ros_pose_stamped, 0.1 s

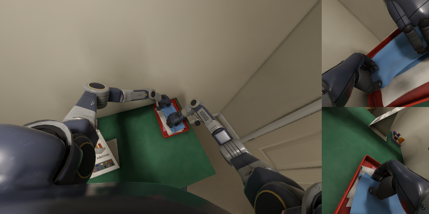R 438 -7 33, -5 9 -99, -44 89 10, 26, tips 15 26 124, 21 67 125, 4 67 125, -13 68 122, -28 70 109. L 586 86 38, 7 5 -100, -53 85 0, 30, tips 15 -25 124, 21 -70 125, 4 -69 125, -12 -70 122, -27 -72 109. Base. Head 12 56. Camera 104 15 757, 54 12 -83, 21 -98 0
right_pose: {position: {x: 0.4377, y: -0.0070, z: 0.0331}, orientation: {x: 0.229, y: -0.972, z: -0.048, w: 0.017}}
right_gripper: {position: 0.0257}
right_thumb: {thumb_x: 0.0151, thumb_y: 0.0264, thumb_z: 0.1244}
right_index: {index_x: 0.0210, index_y: 0.0671, index_z: 0.1250}
right_middle: {middle_x: 0.0038, middle_y: 0.0670, middle_z: 0.1251}
right_ring: {ring_x: -0.0126, ring_y: 0.0675, ring_z: 0.1216}
right_little: {little_x: -0.0277, little_y: 0.0696, little_z: 0.1092}
left_pose: {position: {x: 0.5859, y: 0.0863, z: 0.0377}, orientation: {x: -0.277, y: 0.960, z: 0.012, w: 0.040}}
left_gripper: {position: 0.0299}
left_thumb: {thumb_x: 0.0153, thumb_y: -0.0247, thumb_z: 0.1241}
left_index: {index_x: 0.0210, index_y: -0.0697, index_z: 0.1252}
left_middle: {middle_x: 0.0040, middle_y: -0.0694, middle_z: 0.1251}
left_ring: {ring_x: -0.0124, ring_y: -0.0699, ring_z: 0.1220}
left_little: {little_x: -0.0275, little_y: -0.0721, little_z: 0.1093}
base: {forward: 0.0000, left: 0.0000, turn_left: 0.000}
head: {pan: 0.210, tilt: 0.977}

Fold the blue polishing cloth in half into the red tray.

right_pose: {position: {x: 0.4381, y: -0.0078, z: 0.0314}, orientation: {x: 0.229, y: -0.972, z: -0.048, w: 0.017}}
right_gripper: {position: 0.0196}
right_thumb: {thumb_x: 0.0151, thumb_y: 0.0304, thumb_z: 0.1244}
right_index: {index_x: 0.0210, index_y: 0.0651, index_z: 0.1250}
right_middle: {middle_x: 0.0038, middle_y: 0.0640, middle_z: 0.1251}
right_ring: {ring_x: -0.0126, ring_y: 0.0645, ring_z: 0.1216}
right_little: {little_x: -0.0277, little_y: 0.0666, little_z: 0.1092}
left_pose: {position: {x: 0.5859, y: 0.0863, z: 0.0378}, orientation: {x: -0.277, y: 0.960, z: 0.012, w: 0.040}}
left_gripper: {position: 0.0302}
left_thumb: {thumb_x: 0.0154, thumb_y: -0.0243, thumb_z: 0.1241}
left_index: {index_x: 0.0210, index_y: -0.0703, index_z: 0.1253}
left_middle: {middle_x: 0.0040, middle_y: -0.0699, middle_z: 0.1252}
left_ring: {ring_x: -0.0124, ring_y: -0.0698, ring_z: 0.1220}
left_little: {little_x: -0.0274, little_y: -0.0719, little_z: 0.1093}
base: {forward: -0.0002, left: -0.0001, turn_left: 0.000}
